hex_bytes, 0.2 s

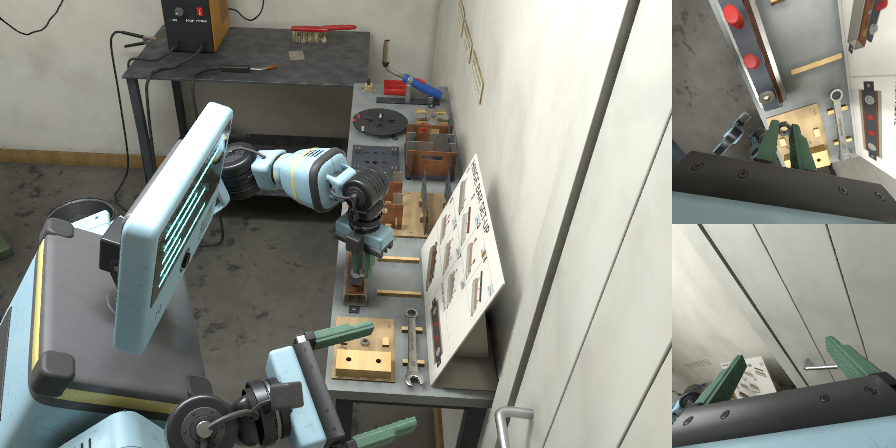R 60 567 448, 92 7 39, 36 29 -89, 110. L 67 879 974, 1 100 -1, 82 -1 -58, 16. Base. Camera 1827, 1 61 79, 100 -1 0

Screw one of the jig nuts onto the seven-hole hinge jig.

8008008008008008000009EF6AF7F881580E4FCFFF800800800
